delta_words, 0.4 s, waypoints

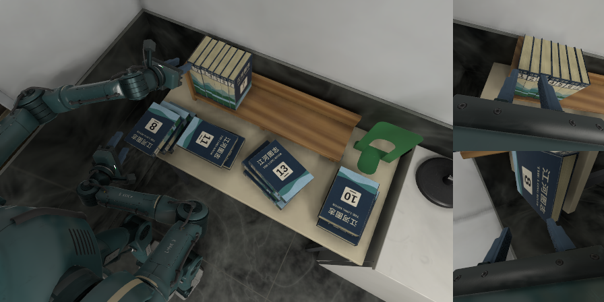R -406 794 363, 11 41 91, -5 91 -40, 62. L -185 663 570, 43 52 74, 87 -1 -50, 35. Base. Camera 1695, -6 92 38, 100 7 0

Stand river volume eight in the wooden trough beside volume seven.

R left 1 down 61 near 2 tipaway 18 ccw 1 tipright 2 L right 0 B500500500
